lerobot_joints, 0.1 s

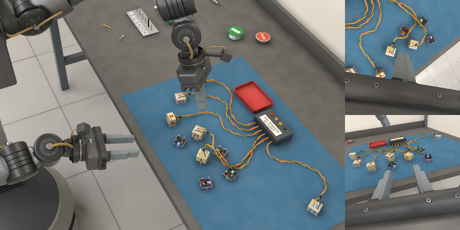R joints 62 -15 -85 77 -8 -19 -125, 453 379 86, 22 96 -19, 97 -20 13, 43. L joints -8 112 9 110 -66 6 -18, 451 584 147, 35 10 -93, 65 -74 17, 0. Torso joints 653. Camera 1160 91 1061, -58 33 -75, 46 89 4
{"right_j1.pos": 61.8, "right_j2.pos": -15.4, "right_j3.pos": -84.8, "right_j4.pos": 77.4, "right_j5.pos": -8.5, "right_j6.pos": -19.4, "right_j7.pos": -124.9, "right_grip.pos": 39, "left_j1.pos": -8.3, "left_j2.pos": 112.4, "left_j3.pos": 9.2, "left_j4.pos": 110.0, "left_j5.pos": -66.1, "left_j6.pos": 6.1, "left_j7.pos": -18.2, "left_grip.pos": 0, "t1.pos": 652.9}

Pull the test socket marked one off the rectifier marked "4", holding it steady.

{"right_j1.pos": 61.8, "right_j2.pos": -15.5, "right_j3.pos": -84.8, "right_j4.pos": 77.4, "right_j5.pos": -8.5, "right_j6.pos": -19.5, "right_j7.pos": -124.9, "right_grip.pos": 39, "left_j1.pos": -6.3, "left_j2.pos": 110.8, "left_j3.pos": 7.6, "left_j4.pos": 113.7, "left_j5.pos": -66.4, "left_j6.pos": 0.6, "left_j7.pos": -17.0, "left_grip.pos": 36, "t1.pos": 652.8}
